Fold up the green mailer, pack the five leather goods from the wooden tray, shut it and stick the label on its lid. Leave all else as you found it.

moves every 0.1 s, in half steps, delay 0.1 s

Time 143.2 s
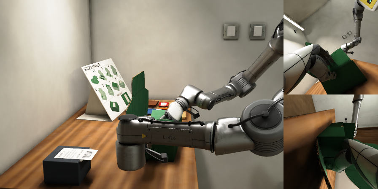C512 R514607557425566505485490402000t517542633i524555636m505556634r489557631e625571629 L506590498516560578488580441034t514474635i525423636m506425635r489425631e568555417

Rt503527488 L481516533461498508500
Rt503527488 L477512528465500508500
Rt503527488 L486508517m500502500
Rt503527488
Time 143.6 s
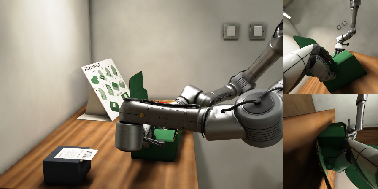C512 R514607557425566504485490402000t517542633i524555636m505556634r489557631e625571629 L504594504513577562484563424033t514474635i525425635m507423635r489425631e563548417

R502524504t503527488
Rt503527488 Lm499503500
Rt503527488
Rt503527488 L501506505485498503500t501495500m499501500r500503500
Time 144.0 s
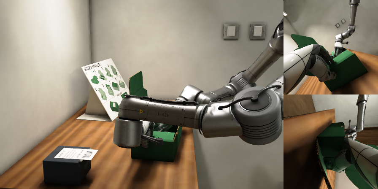C512 R514607557425566505485490402000t517542633i524555636m505556634r489557631e625571629 L503594504512579561484562423033t514474635i525425635m507423635r489425631e563548417

Rt503527488 L502510513458498508500t501494500r500504500
Rt503527488 L503514515443500511500t501494500r500504500
Rt503527488 L504520516442500513500t500493498i500504499m500503499r500503500
Rt503527488 L503526515447500511500t500494498i500505499r500501500e464442518
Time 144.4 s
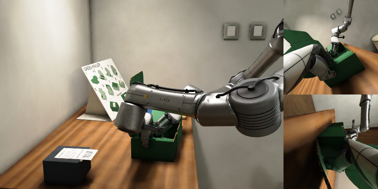C512 R514607557425566505485490402000t517542633i524555636m505556634r489557631e625571629 L503596505508591540482540410029t515470635i525426635m506423635r489428631e560540415

Rt503527488 L503530511456500509500t500493498i500505499m500503499
Rt503527488 L502532508464500507500t500493498m500502500
Rt503527488 L501532505474500506500t500492498r500501500
Rt503527488 L499528497484500504500t500492498i499503500m500501500r500502500
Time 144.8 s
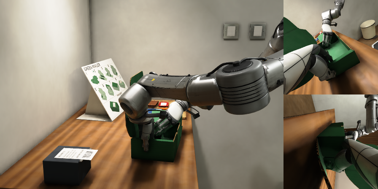C512 R514607557425566504485490402000t517542633i524555636m505556634r489557631e625571629 L503602506502600507480508402024t515469634i525429635m506427634r489429631e554531419

Rt503527488 L498522487492500502500t500491498i499503500m500501500
Rt503527488 L497514485t500492498i499504499m500501500r500503499
Rt503527488 L499504490t499494499i500505499m500502500r500503499
Rt503527488 Lt498496499i500506498r500504499
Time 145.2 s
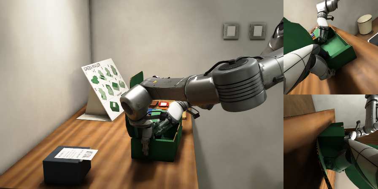C512 R514607557425566504485490402000t517542633i524555636m505556634r489557631e625571629 L503606504500600500480500402016t517461632i524431635m506428634r489430631e553531421

Rt503527488 L500496500t500493498m500503499r500501500
Rt503527488 L500494500t500492497i499506498m500503499
Rt503527488 Lt500491497i499505499r500501500
Rt503527488 Lt500491497i499506499m500502500
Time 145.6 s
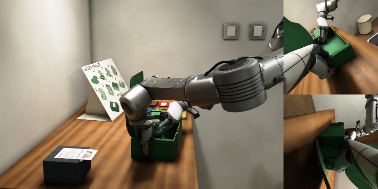C512 R514607557425566504485490402000t517542633i524555636m505556634r489557631e625571629 L502605503500600500480500402009t517458631i524434634m506431634r489432631e553530420

Rt503527488 L501498503t500491497i500506499m500502500
Rt503527488 Lt500489496i500507498m500502499
Rt503527488 L502500504t500488496i499508498m500503500r500501500
Rt503527488 L502502504t500486495i499509497m500503499
Rt503527488 Lt500485494i499509497r500501500
